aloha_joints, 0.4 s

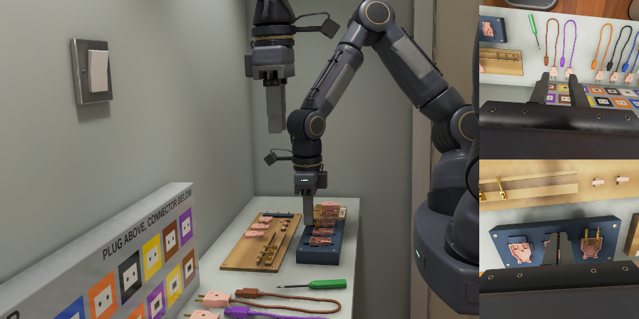R joints -16 39 6 110 -34 43 48, 410 -74 61, 0 0 -100, 0 -100 0, 2. L joints -15 7 -9 87 -19 88 7, 413 269 326, -1 0 -100, 0 100 0, 30. Torso joints 515. Base. Camera 269 1054 417, 25 -95 -18, -97 -25 -5
[-0.259, 0.129, -0.164, 1.525, -0.324, 1.530, 0.116, 0.27, -0.281, 0.686, 0.106, 1.923, -0.588, 0.759, 0.846, 0.02, 0.515, 0.000, 0.000, 0.000]

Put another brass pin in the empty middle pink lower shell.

[-0.259, 0.129, -0.164, 1.525, -0.324, 1.530, 0.116, 0.27, -0.281, 0.701, 0.102, 1.924, -0.597, 0.745, 0.845, 0.00, 0.515, 0.000, 0.000, 0.000]
